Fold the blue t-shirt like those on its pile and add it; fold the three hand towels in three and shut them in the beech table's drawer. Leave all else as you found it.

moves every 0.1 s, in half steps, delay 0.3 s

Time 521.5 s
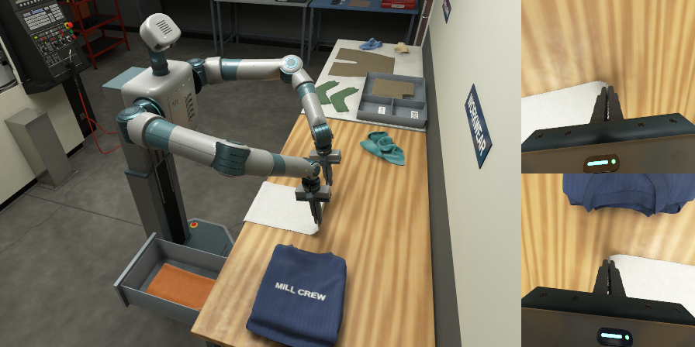C540 R555759491523597492408524531003e476652456 L575760549523597492592476469004e532652624

R453474516496500489500e478484474 L454474514496500489500
R452484514496500489500e476506468 L454482514495500487500
R455490515495500487500 L454490514495500487500
R451502512495500485500 L452500514495500485500
R452510514494500481500 L453510516494500483500
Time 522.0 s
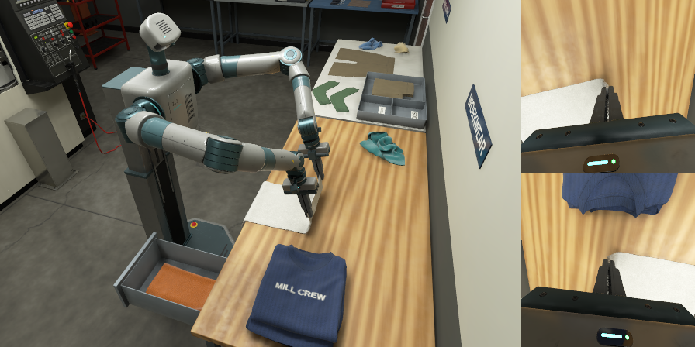C540 R547754493530595490410531531003e472646452 L566754552529595490590469470004e532648630

R452520514493500479500 L451520519494500481500
R453524516493500479500 L451526517493500479500
R453530516492500477500 L453530516492500477500
R455532515492500477500 L454532514492500477500
R456534513492500477500 L456534513492500477500
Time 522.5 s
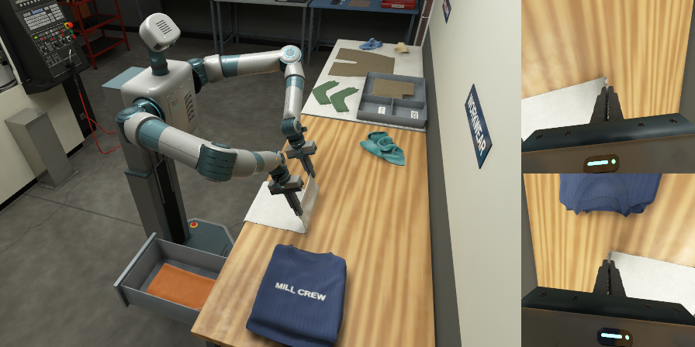C540 R536756496542589486415545529003e468650446 L556756555542590486585456471004e532650636

R458532514492500477500 L456532513492500477500
R458532514493500479500 L458532512493500479500e498572501
R458532514493500479500e496576499 L458532512493500479500e494584508
R460534514493500479500e486588496 L461534511494500481500e493590511
R461536511494500481500e485590499 L462536513494500481500e491584503
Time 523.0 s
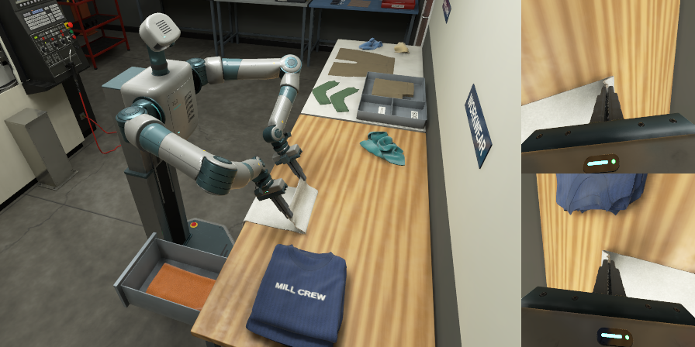C540 R528762499555582481423558526003e467659445 L548762558555582481577442474004e532659638

R466534512494500481500e486582503 L465534510494500481500e490574497
R470532510494500483500e484580503 L467534509494500483500e485576501
R473530509495500485500e480574503 L473530507495500485500e485576507
R477526508496500489500e478566499 L477526508496500489500e483566512
R485516505497500491500 L485516505497500491500e488546508
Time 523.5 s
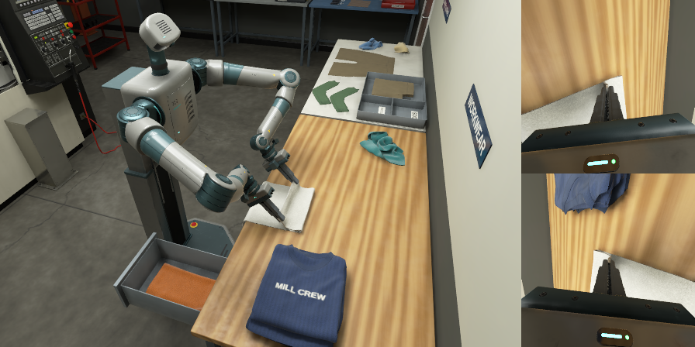C540 R521770502565572478431569523003e465676444 L540770560565572478569431477004e531676639

R489510504 L489510504
R494504502499500496500
hold
hold
hold
